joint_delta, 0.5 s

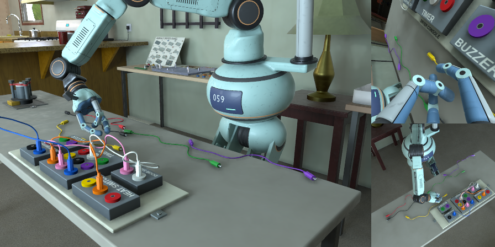R joints 31 67 68 42 77 27, 475 -143 764, -6 74 -67, 8 -66 -75, 23, tips 0 29 102, 13 8 146, -13 8 147. Torso joints 271. Base. Camera 977 730 1068, -67 -68 -28, -71 70 -1

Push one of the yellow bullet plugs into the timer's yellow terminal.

R500524485515508508499i500500500m500500500 B500500500
